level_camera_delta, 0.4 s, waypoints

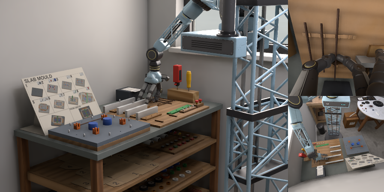R 61 648 2687, 0 100 1, -61 1 -79, 0, tips 0 -13 175, 30 118 162, 0 10 177, -30 119 162. Base. Camera 1543, 0 23 97, 100 1 0

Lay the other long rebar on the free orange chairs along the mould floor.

R500467500500500500500t500514493i500487509m500477487r500487508 B500500500
